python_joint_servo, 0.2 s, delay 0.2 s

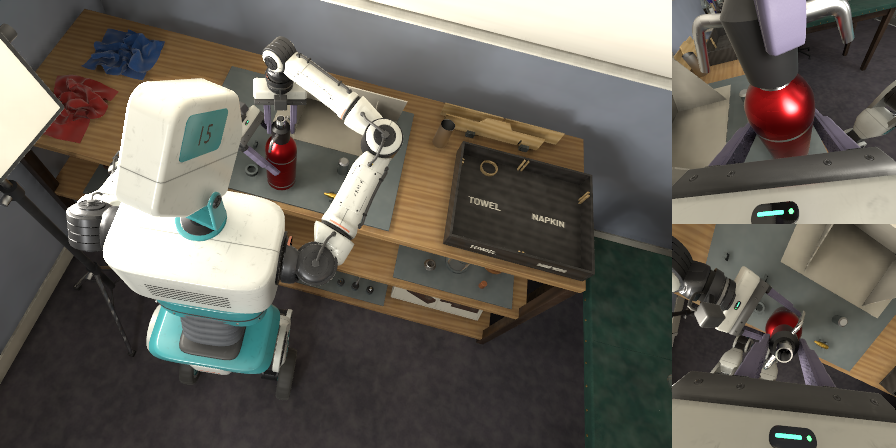R joints 110 22 -88 85 108 -101 -127, 467 -81 270, 0 0 -100, 22 -98 0, 51. L joints 52 14 -45 79 93 -80 121, 466 -86 126, -21 -80 -56, -97 26 0, 93. Torso joints 359. Base. Camera -316 -244 1271, 46 -3 -89, 14 -98 10
right.servo_j([1.927, 0.385, -1.543, 1.488, 1.888, -1.757, -2.225])
right.gripper.move(0.051)
left.servo_j([0.905, 0.249, -0.793, 1.385, 1.630, -1.393, 2.117])
left.gripper.move(0.093)
torso.move(0.359)
base.move(0.000, 0.000, 0.000)

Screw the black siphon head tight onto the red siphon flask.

right.servo_j([1.981, 0.383, -1.621, 1.482, 1.942, -1.710, -1.411])
right.gripper.move(0.041)
left.servo_j([0.862, 0.286, -0.790, 1.487, 1.573, -1.320, 2.226])
left.gripper.move(0.083)
